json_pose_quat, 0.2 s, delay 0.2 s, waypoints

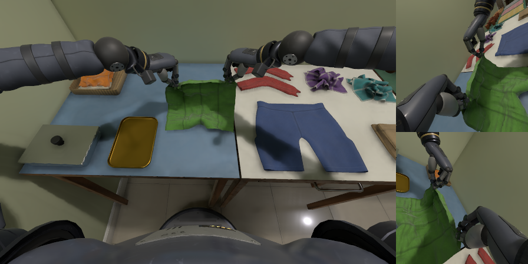R 585 -112 141, 18 18 -97, 68 68 25, 0, tips 17 41 124, 23 53 124, 6 46 125, -10 43 56, -22 42 51. L 569 82 135, 18 -18 -97, -68 69 -26, 0, tips 15 -42 124, 23 -46 124, 2 -47 125, -10 -43 56, -22 -42 51. Base. Head 0 57. Camera 120 0 515, 54 0 -84, 0 -100 0
{"right": {"position": [0.585, -0.112, 0.141], "rotation": [0.048, 0.380, 0.916, 0.119], "gripper": 0.000, "thumb": [0.017, 0.041, 0.124], "index": [0.023, 0.053, 0.124], "middle": [0.006, 0.046, 0.125], "ring": [-0.010, 0.043, 0.056], "little": [-0.022, 0.042, 0.051]}, "left": {"position": [0.569, 0.082, 0.135], "rotation": [0.049, -0.376, 0.918, -0.119], "gripper": 0.000, "thumb": [0.015, -0.042, 0.124], "index": [0.023, -0.046, 0.124], "middle": [0.002, -0.047, 0.125], "ring": [-0.010, -0.043, 0.056], "little": [-0.022, -0.042, 0.051]}, "base": [0.000, 0.000, 0.000], "head": [-0.001, 1.000]}

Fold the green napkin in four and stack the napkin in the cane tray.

{"right": {"position": [0.630, -0.113, 0.106], "rotation": [0.048, 0.380, 0.916, 0.116], "thumb": [0.018, 0.068, 0.111], "index": [0.020, 0.041, 0.119], "middle": [0.004, 0.034, 0.117], "ring": [-0.011, 0.043, 0.055], "little": [-0.021, 0.041, 0.052]}, "left": {"position": [0.612, 0.081, 0.102], "rotation": [0.047, -0.377, 0.918, -0.114], "thumb": [0.017, -0.061, 0.116], "index": [0.020, -0.038, 0.121], "middle": [0.004, -0.037, 0.120], "ring": [-0.010, -0.041, 0.057], "little": [-0.021, -0.041, 0.052]}, "head": [-0.001, 0.992]}
